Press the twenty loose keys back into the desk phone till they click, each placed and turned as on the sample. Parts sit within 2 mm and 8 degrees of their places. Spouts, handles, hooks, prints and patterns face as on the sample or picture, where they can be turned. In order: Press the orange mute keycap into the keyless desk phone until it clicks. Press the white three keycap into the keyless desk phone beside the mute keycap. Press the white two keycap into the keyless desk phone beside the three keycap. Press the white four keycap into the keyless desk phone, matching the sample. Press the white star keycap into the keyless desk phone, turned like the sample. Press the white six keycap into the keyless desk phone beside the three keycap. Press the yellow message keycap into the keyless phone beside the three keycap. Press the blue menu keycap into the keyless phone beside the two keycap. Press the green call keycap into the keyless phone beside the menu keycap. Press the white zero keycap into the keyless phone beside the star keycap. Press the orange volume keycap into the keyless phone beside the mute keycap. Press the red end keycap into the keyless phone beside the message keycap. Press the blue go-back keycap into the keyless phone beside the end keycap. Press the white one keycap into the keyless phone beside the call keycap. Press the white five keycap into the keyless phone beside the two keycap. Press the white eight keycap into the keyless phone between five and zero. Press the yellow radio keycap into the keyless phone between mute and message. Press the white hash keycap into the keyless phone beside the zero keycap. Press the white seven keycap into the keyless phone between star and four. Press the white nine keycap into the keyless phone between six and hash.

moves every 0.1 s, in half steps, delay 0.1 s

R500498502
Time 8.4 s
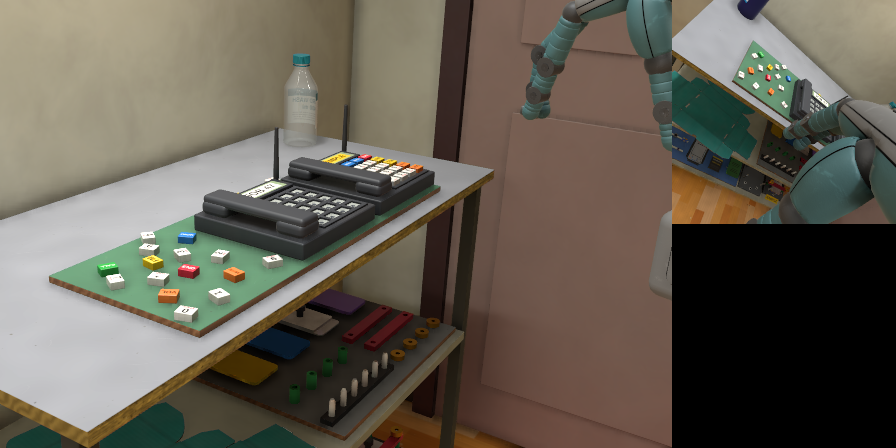C521 R543529375500600500433500575081t513490603i518589604m503590605e614452409

B503499502
B511495506
B521490513
B531485519
B541482524
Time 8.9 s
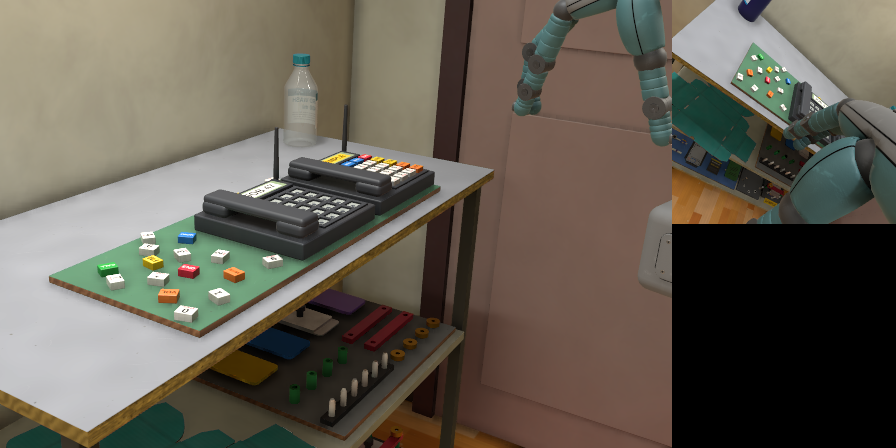C521 R542529379500600500431500573081t513490603i518589604m503590605e613452413

R500500504 B549479529
B554476533
B558474535
B560474535
B560474535
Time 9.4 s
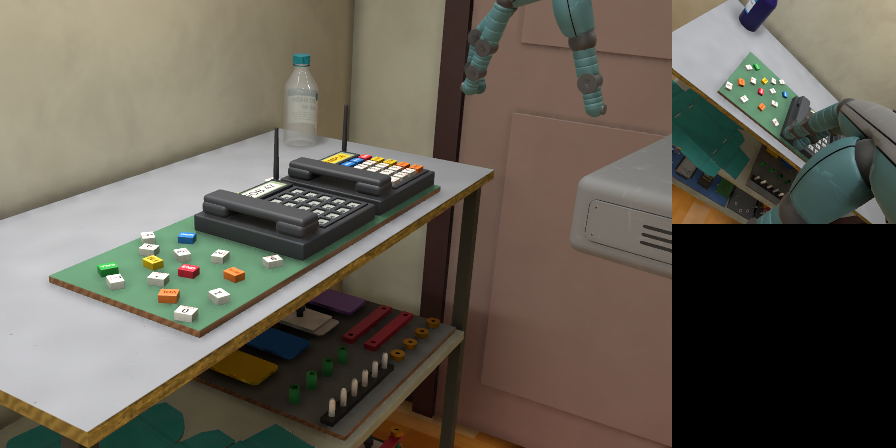C521 R536529397500600500423500564081t513490603i518589604m503590605e603452438

B558475535
B554476533
B548479529
B540482524
B530486518
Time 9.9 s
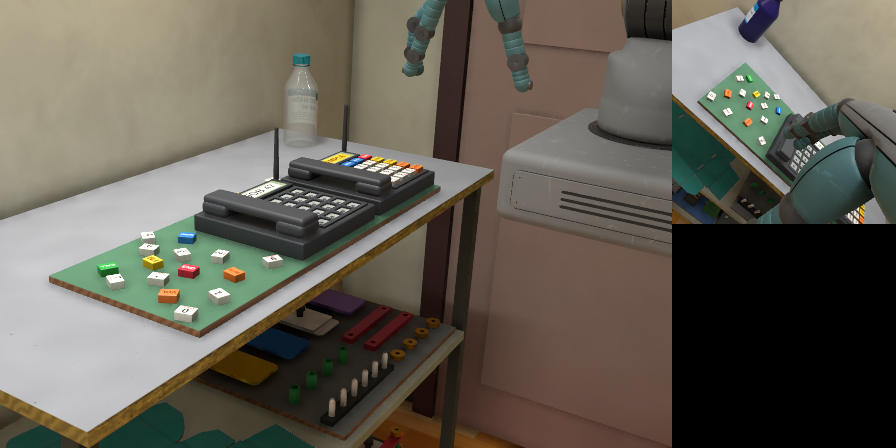C521 R527529415500600500416500555081t513490603i518589604m503590605e588452465

B520491512
B510495506
hold
hold
hold
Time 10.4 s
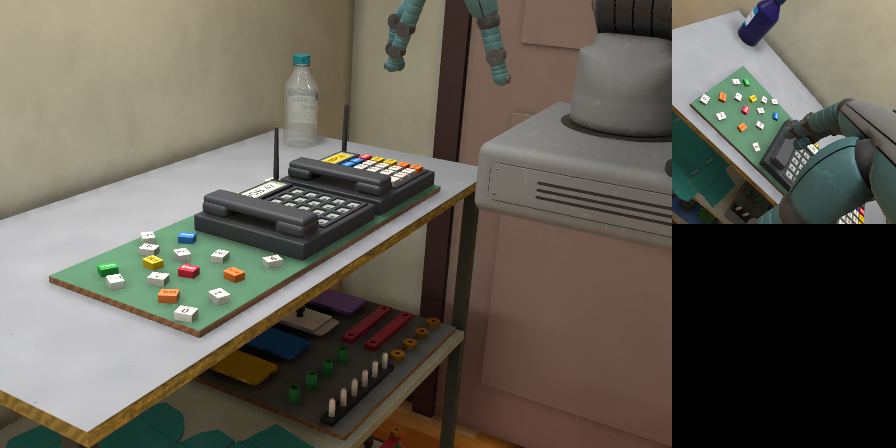C521 R524529420500600500415500552081t513490603i518589604m503590605e582452473

hold
hold
R500504502
R500514502e500516500
R500532502e500534500
R500548504e500550500
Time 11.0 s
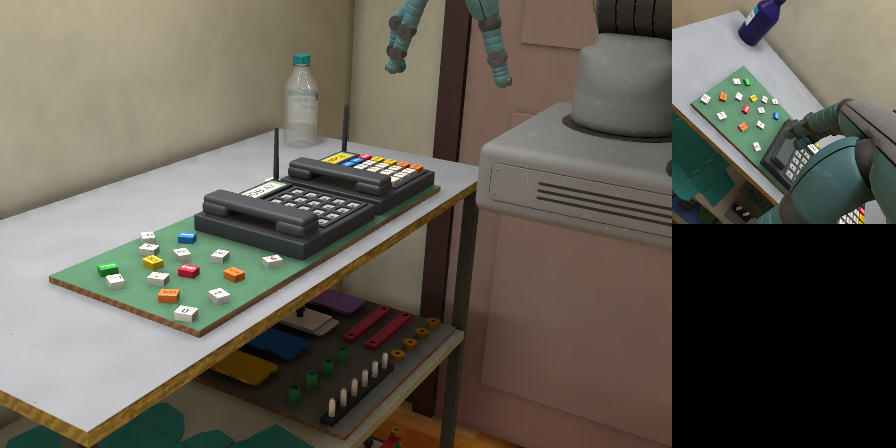C521 R524529419500600500415500552081t513490603i518589604m503590605e582452473

R500562504e498556498
R500564504e498556498
R500562502e498556498
R500556502e500556498
R500554502e500556500
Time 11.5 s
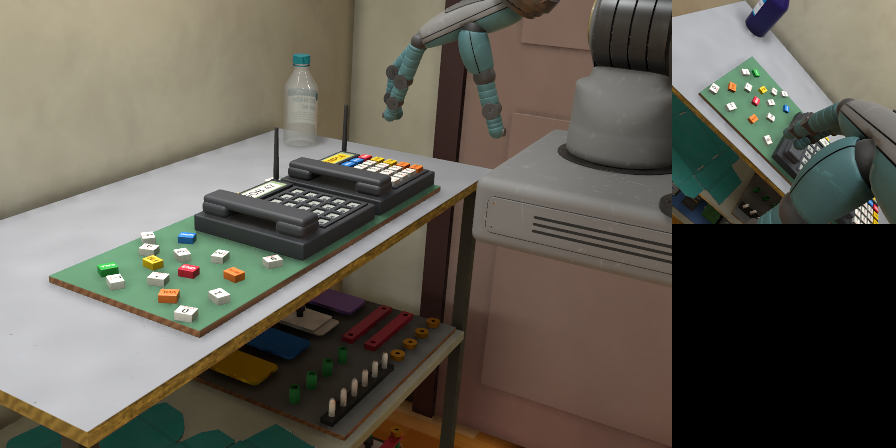C521 R524541420500600500415500552081t513490603i518589604m503590605e582463472

R500554502e500556500
R500554502e500556500
R500556502e500556500
R500554504e500556500
R500550504e502556502
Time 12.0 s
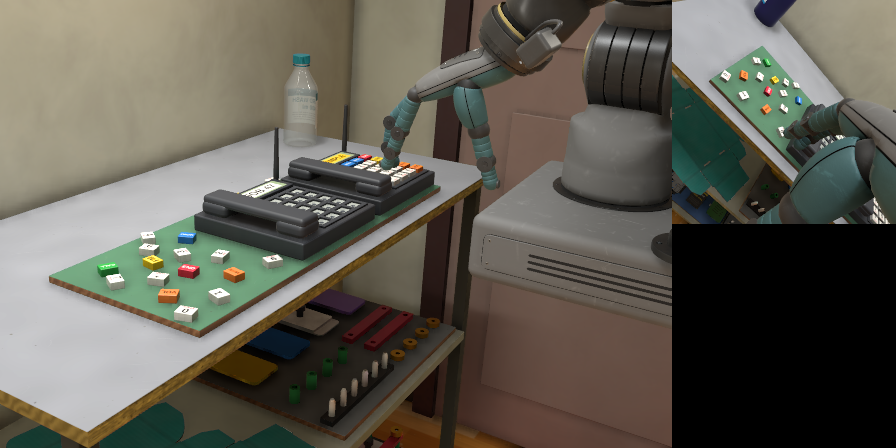C521 R524552420500600500415500552081t513490603i518589604m503590605e582474472

R500538504e504552504
R500522502e502536504
hold
hold
hold
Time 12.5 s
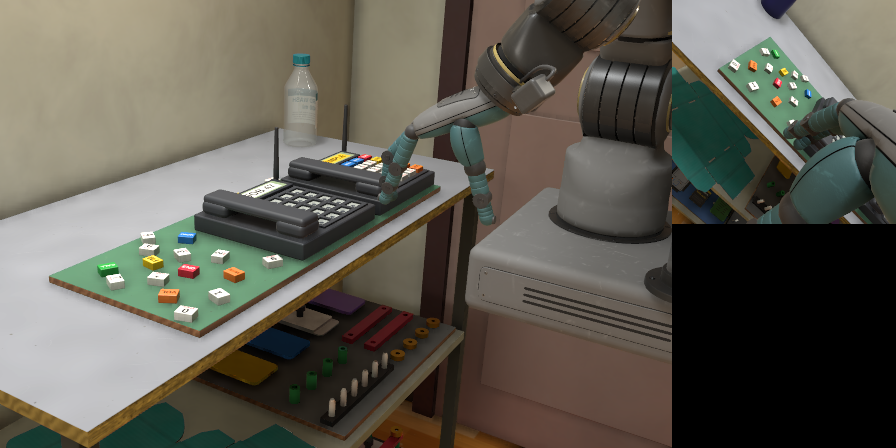C521 R525560420500600500415500552081t513490603i518589604m503590605e582483473

hold
hold
Ri499500500m500496500
Ri498500500m500476497
Ri496500500m501455480
Ri496500500m501454466
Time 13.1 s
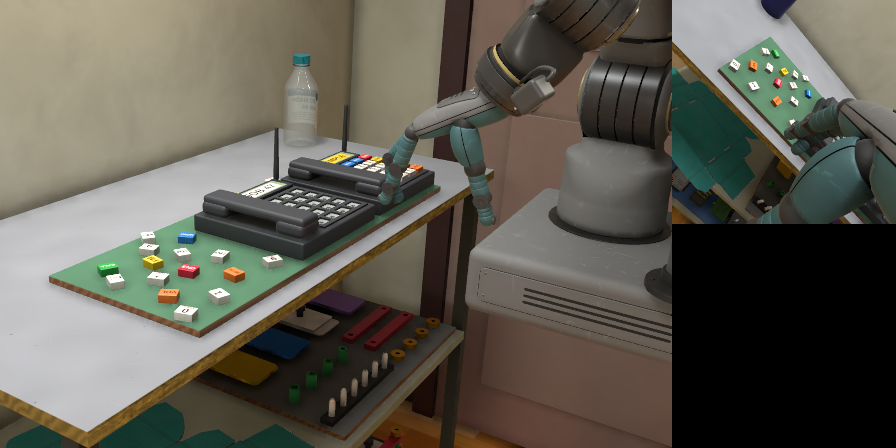C521 R524560420500600500415500552080t513490603i517589604m503575604e582483473

Rm501471462
hold
hold
Rm501499496
Rt500502501i500498501m500500498
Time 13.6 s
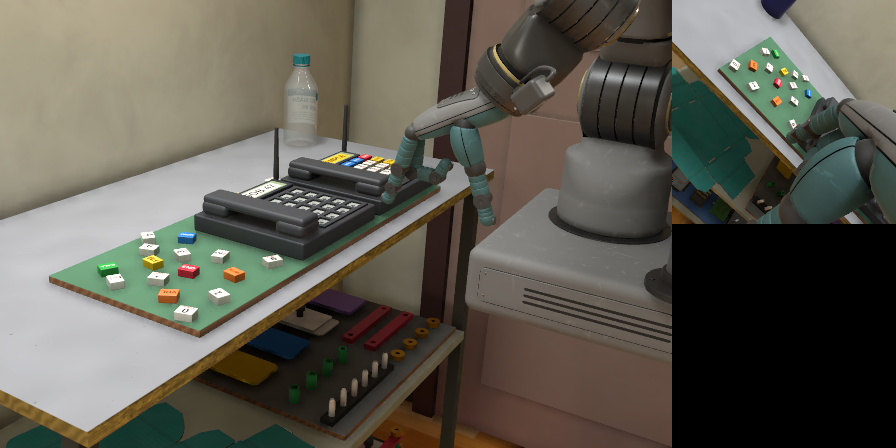C521 R524560420500600500415500552060t513490603i513588604m505537564e582483473

R494498505t500507501i500493499m500500499
R483498513500502500500t500510498i499488494
R458498527500504500500t500512494i500488490
R430502542498506500500i500489488
R405514556498508500500i501490491
R390530567500510500500t497498492i501491495
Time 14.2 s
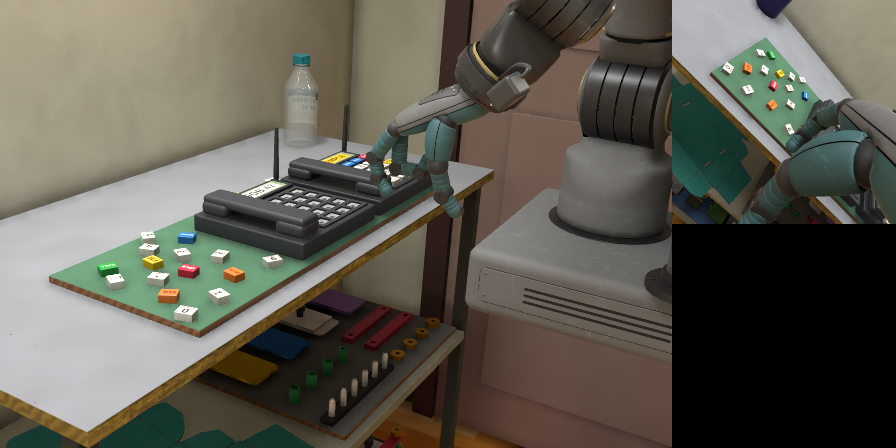C521 R519560423500600500415500553035t516507603i513572596m505537563e581483473

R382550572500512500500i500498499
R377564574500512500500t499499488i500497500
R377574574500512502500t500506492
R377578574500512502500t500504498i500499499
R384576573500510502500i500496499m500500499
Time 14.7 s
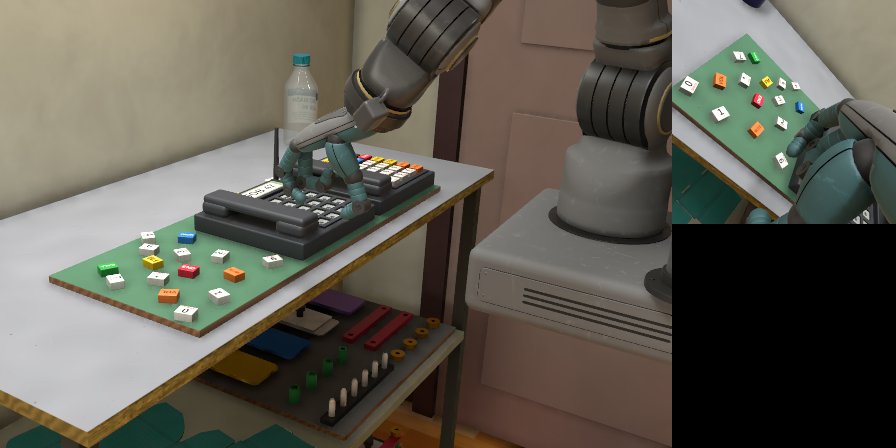C521 R496569436501600500420500560030t513508594i514564592m505537563e571487469

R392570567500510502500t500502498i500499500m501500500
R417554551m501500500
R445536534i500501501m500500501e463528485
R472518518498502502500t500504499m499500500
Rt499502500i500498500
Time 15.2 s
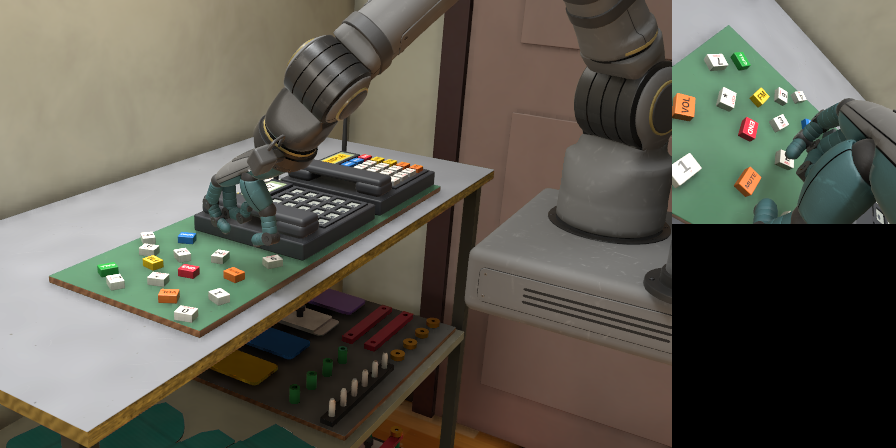C521 R476582447500600500424500565024t514512591i514562591m506537562e557495464

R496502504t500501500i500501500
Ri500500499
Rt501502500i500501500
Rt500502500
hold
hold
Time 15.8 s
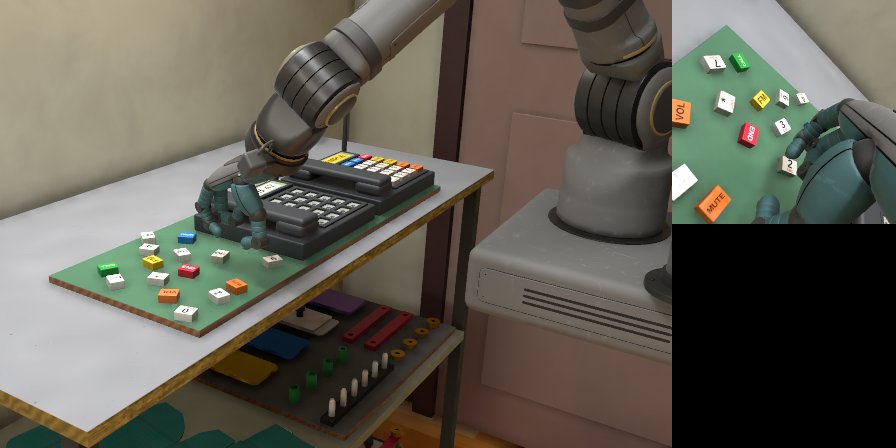C521 R474583448500600500424500565021t514516591i514562591m505537562e556495463

R502498502
hold
hold
R500498502
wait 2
R500498498500502500500
R503498490500506500500
R508502477500512500500
R511510465500518500500
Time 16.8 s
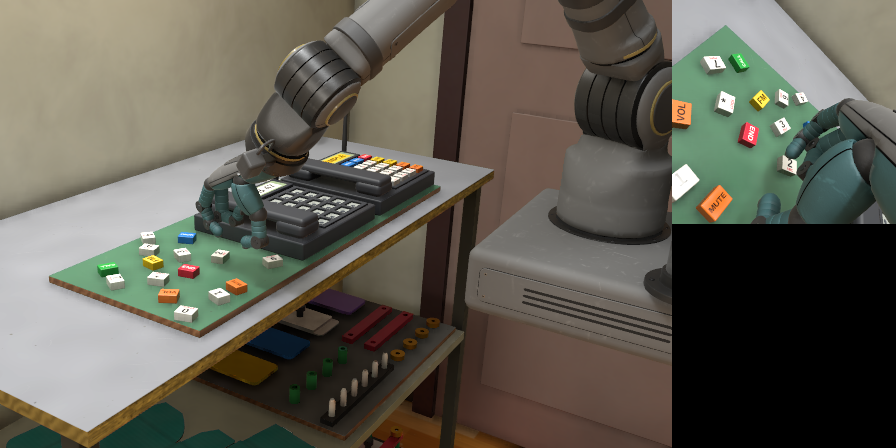C521 R475583447500600500425500566021t513516591i514562592m505537562e556495463

R509524463500518500500
R509536467500516500500
R506534480
R503526490
hold
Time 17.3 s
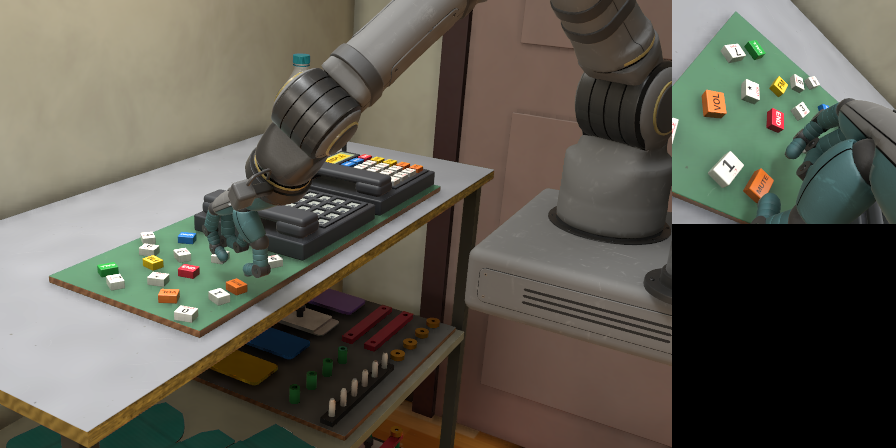C521 R476588441500600500432500574021t513516591i514562592m505537562e554500458

R500506500
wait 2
R500500502
hold
R500502502
R502506502500500498500
R502508502
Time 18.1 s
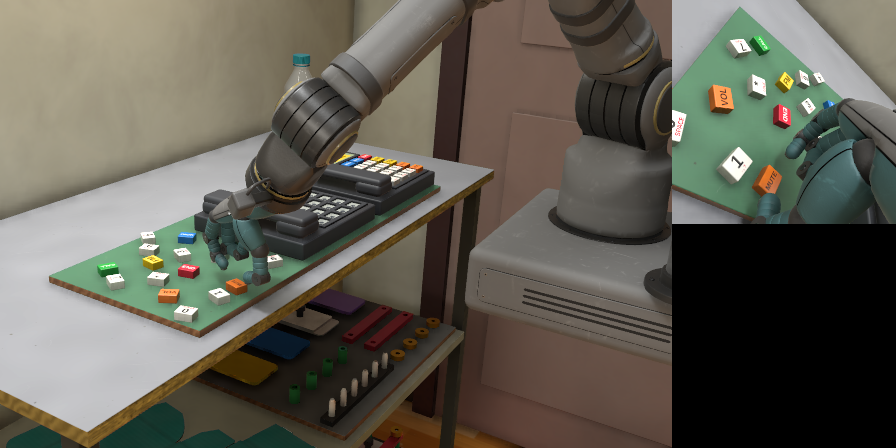C521 R476590441500600500433500574021t513516591i514562592m505537562e553501457

R500508502
R500508502
R500508502
R500508502
R500508502
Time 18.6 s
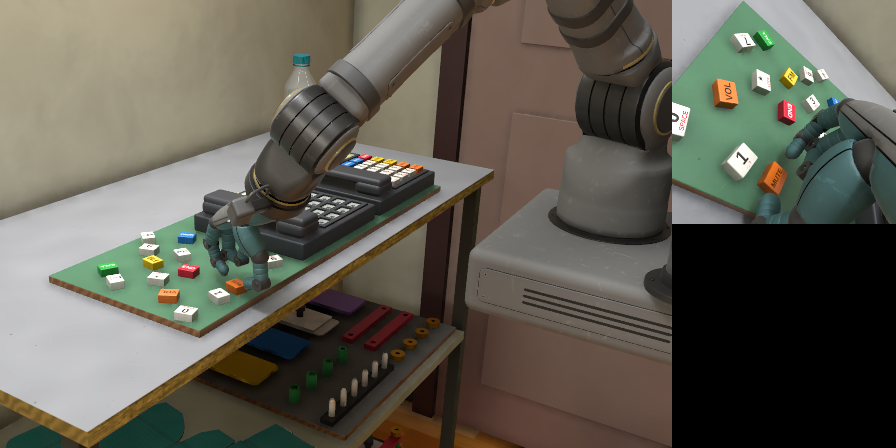C521 R476592441500600500433500574021t513516591i514562592m505537562e553502457

R500508502
R500508502
R500508502
R500508502
R500508500
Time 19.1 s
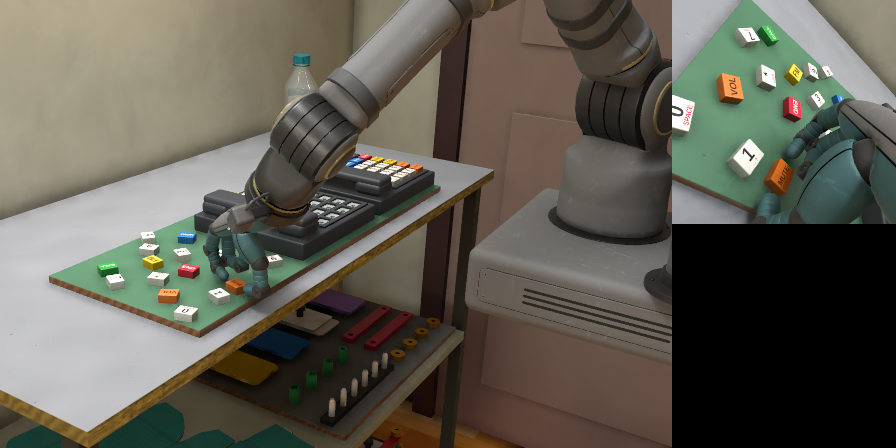C521 R476594441501600500433500574021t513516591i514562592m505537562e552502456

R500508500
R500508500
R502510502
R500498502i500501501
hold
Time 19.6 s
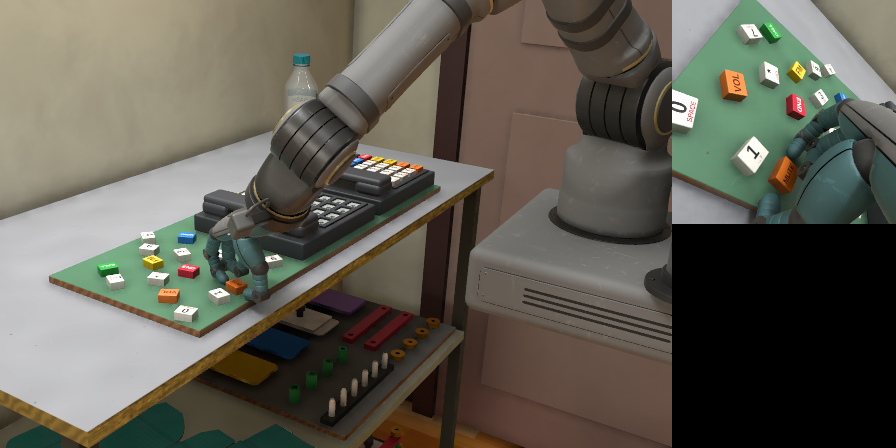C521 R476595441500600500433500574021t513516590i514562591m505537562e552503456

hold
hold
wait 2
R502494502500502500500t501504500i500496500
R502490504500504500500t501505500i500495500
R502490504t500501500i500499500
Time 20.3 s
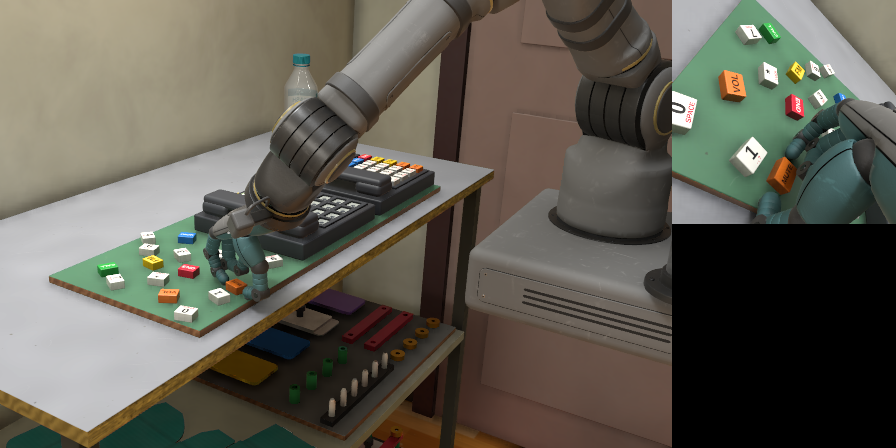C521 R476594441500600500433500574018t514518591i514561592m505537562e552503456

R502492504t500503499i500498499m500500499
Rt500499500i500498500m501500500
Rt500499500i500499500
Rt500501499i500496499m500500499
Rt500499500i500499500m500500501
Rt500503499i500497499m500500499
Rt500504501i500497501m500500501
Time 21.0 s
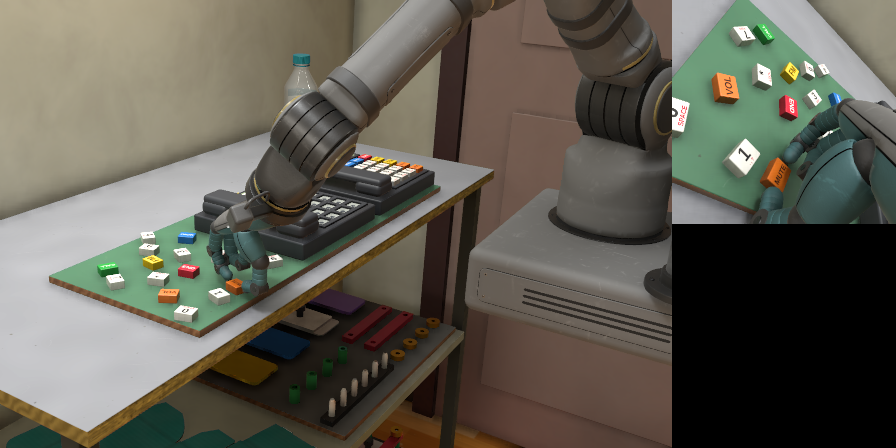C521 R477593441500600500434500575014t514520590i514556591m505536562e552502456

Rt501504501i501496501
Rt501504501i501496501
Rt501503500i501495500
Rt500501500i500499500
R500500502t500500499i500498499m500500499
Rt500502498i500496498m500500498
R501496506500502500500m500500497
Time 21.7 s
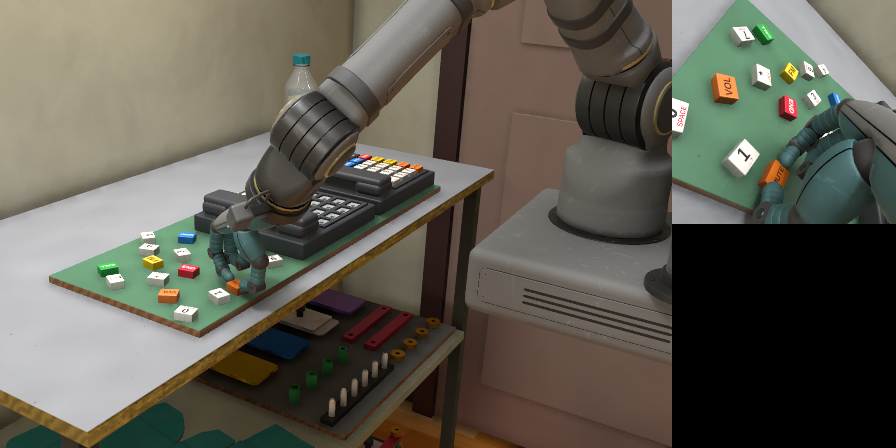C521 R477593441500600500434500575008t514524591i515552592m505537562e552502456

R505488512500508500500t500504498i500495498m500500497
R515470535500522500500i501495498m500500497
R531448565500540500500m500500497
R544430594500558500500t500505498i501494497
R557424615500572500500i501493497m500500497
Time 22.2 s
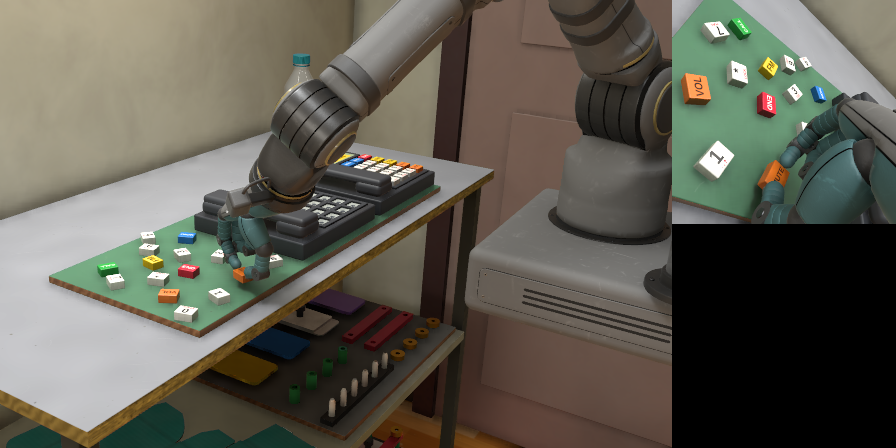C521 R479589446500600500442500581008t515524590i515552592m505537558e554500458

R562436628500582500500
R565456634500586500500t500506498i501492497m500500498
R567476636500588498500
R567488636502588498500m500501498
R567498636502586498500
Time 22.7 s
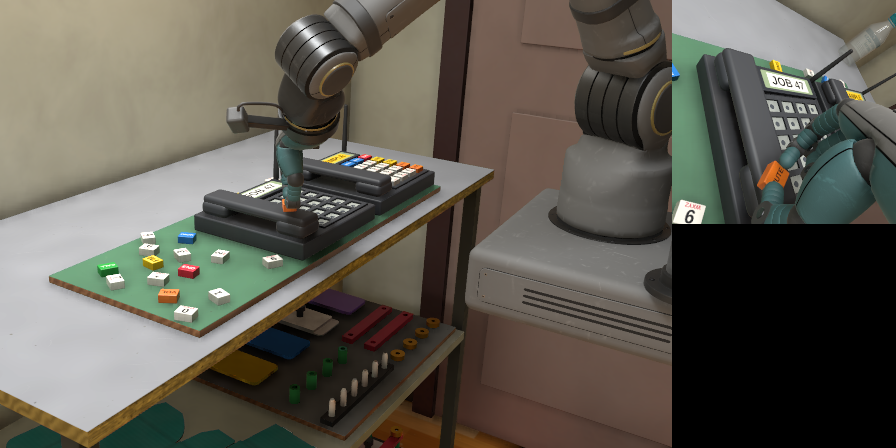C521 R490578470499600499492501600008t514524591i515552592m505537555e560492467

R565506632502584498500
R557516615500572498500
R545530590500556500500
R529534559500536500500
R515530531500520500500
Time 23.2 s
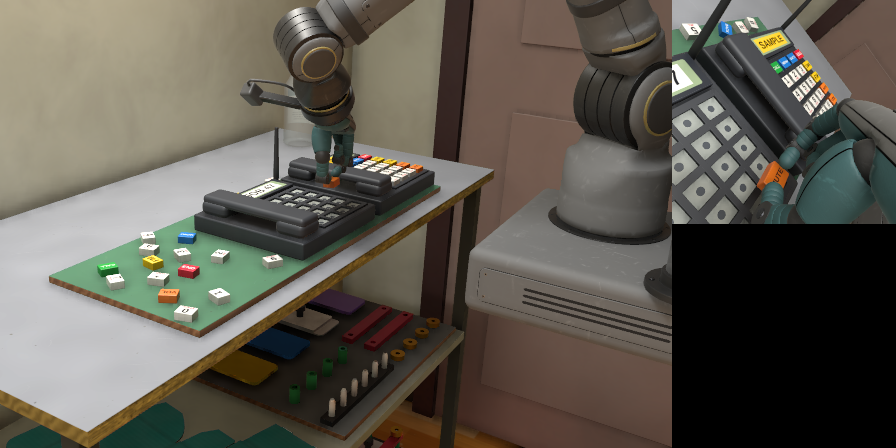C521 R502580495500600500545500589008t514524591i515551592m505538553e559491473

R507520515
hold
hold
hold
hold
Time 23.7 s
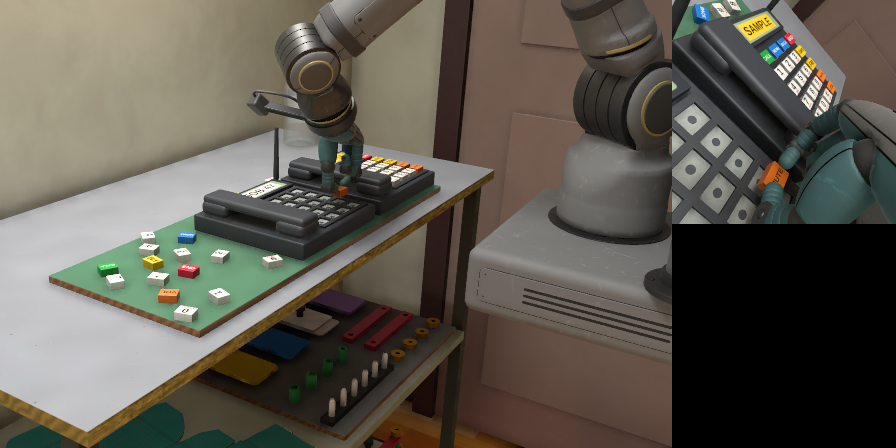C521 R504584499500600500553500585008t514524591i515551592m505538553e557492473

R500504504500502500500t501512494i503488493
R500508506500506500500t502517491i504484489m500500501
R500510506
R500510504t502519491i502483489
R500510502t502519489
R500510500t502520488i504482488m500500499
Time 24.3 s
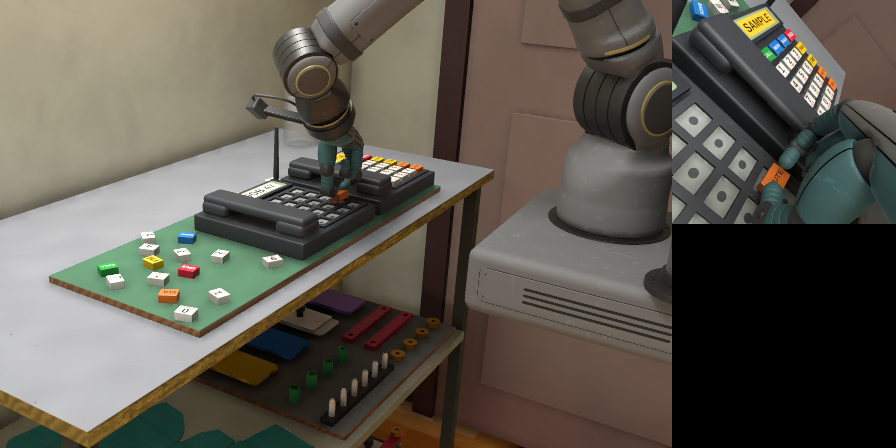C521 R504586499500600500555500584008t515524592i515551592m505538554e556493473

R500514502t502521487
R500518502
R500518502
R500522502
hold
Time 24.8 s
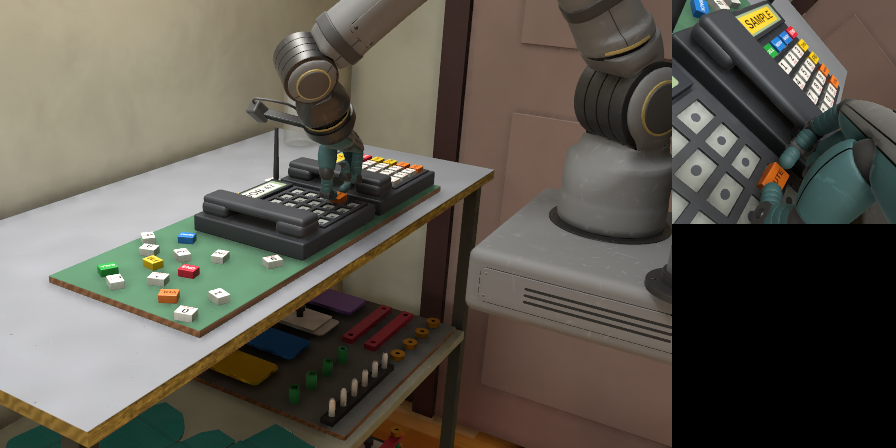C521 R504587499500600500555500584008t515523592i515551591m505538553e555493473

hold
hold
R500524502
R500526502
R500526502
hold
